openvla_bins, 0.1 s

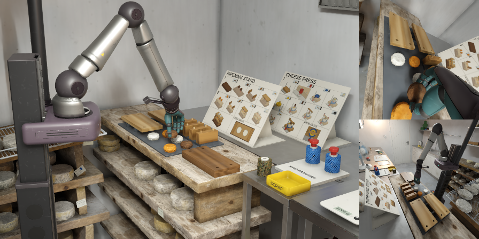R -38 58 2129, 1 95 30, 14 -30 94, 48, tips 15 15 124, 21 78 126, 4 78 125, -12 73 122, -28 75 109. Base. Camera 768, 0 -95 -30

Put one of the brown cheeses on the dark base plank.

140 131 115 128 128 128 89 128 128 128 128 128 128 128 128 128 128 128 128 128 128 128 128 128 128
